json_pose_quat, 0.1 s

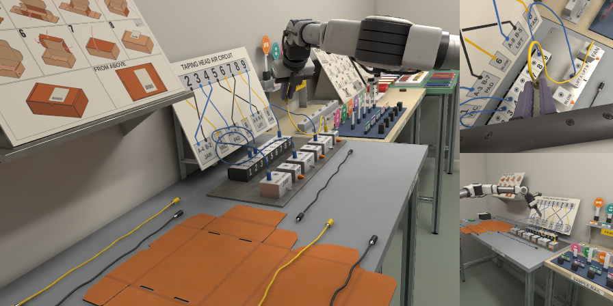R 920 -238 213, 39 -42 -82, -72 -69 1, 11. Base. Camera 405 953 458, 50 -81 -30, -86 -50 -9
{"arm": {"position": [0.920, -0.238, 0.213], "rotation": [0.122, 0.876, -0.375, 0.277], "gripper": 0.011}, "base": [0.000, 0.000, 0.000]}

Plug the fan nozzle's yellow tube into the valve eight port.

{"arm": {"position": [0.952, -0.258, 0.185], "rotation": [0.147, 0.857, -0.356, 0.343], "gripper": 0.000}}
